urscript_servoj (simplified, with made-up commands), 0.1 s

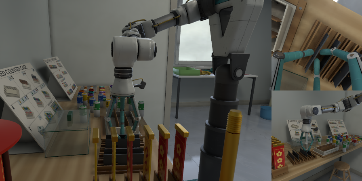R joints 69 7 -97 90 68 -81 6, 500 124 52, 0 -1 -100, 16 99 -1, 18, tips 0 -15 200, 13 8 199, -13 8 200. Torso joints 427. Base. Camera 618 742 349, -25 -95 -21, -97 25 2
servoj([1.2071, 0.1203, -1.6983, 1.5786, 1.1903, -1.4185, 0.0994])
rq_move(229)
set_thumb([0.000, -0.015, 0.200])
set_index([0.013, 0.008, 0.199])
set_middle([-0.013, 0.008, 0.200])
set_torso([0.427])
set_base([0.000, 0.000, 0.0000])

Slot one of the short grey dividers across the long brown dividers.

rq_move(243)
set_thumb([0.000, -0.009, 0.200])
set_index([0.010, 0.006, 0.200])
set_middle([-0.008, 0.005, 0.200])
set_base([0.000, 0.000, -0.0001])
